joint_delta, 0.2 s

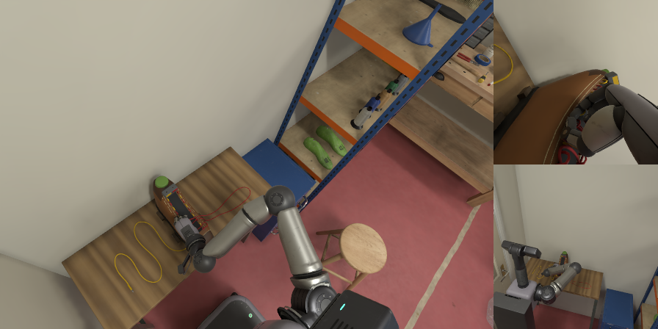R joints 104 29 53 120 20 88 -74, 527 -71 100, 47 -31 -82, 87 4 49, 0, tips 16 32 90, 16 43 92, 6 37 57, -8 34 51. Torso joints 783. Base. Camera 251 88 1043, 27 -46 -84, -68 -71 17

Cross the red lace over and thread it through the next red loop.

R497510505503488474514500t499504498i501496498m500500497r500500498 B500500500
